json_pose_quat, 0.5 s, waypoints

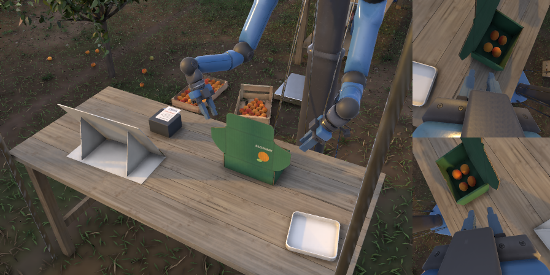R 587 -210 202, 9 54 -83, 96 -26 -6, 29. L 556 207 207, 16 -53 -83, -91 -40 7, 30. Base. Camera 1661 604 1120, -62 -49 -61, -60 80 -3
{"right": {"position": [0.587, -0.210, 0.202], "rotation": [0.197, -0.767, -0.573, -0.209], "gripper": 0.029}, "left": {"position": [0.556, 0.207, 0.207], "rotation": [0.185, 0.807, -0.516, 0.220], "gripper": 0.030}, "base": [0.000, 0.000, 0.000]}

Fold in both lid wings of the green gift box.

{"right": {"position": [0.654, -0.197, 0.234], "rotation": [0.230, -0.648, -0.697, -0.204]}, "left": {"position": [0.620, 0.217, 0.235], "rotation": [0.214, 0.702, -0.642, 0.223]}}
